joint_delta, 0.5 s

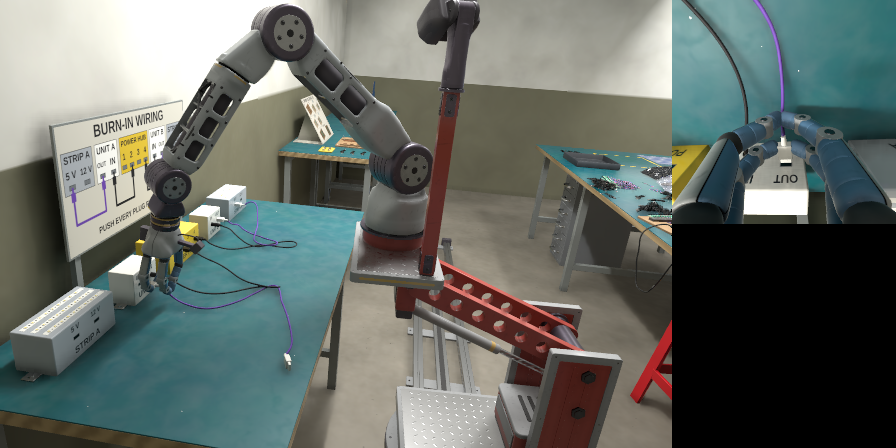R joints -29 43 105 -15 28 -41, 799 256 47, 14 -6 -99, 12 99 -4, 0, tips 19 -7 147, 18 2 147, -18 14 146, -18 -13 146. Torso joints 409. Base. Camera 363 1203 570, 5 -94 -34, -99 -8 6

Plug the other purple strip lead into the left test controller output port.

R505508483500508496500t499532479i500458465m500461474r500540474 B500500500
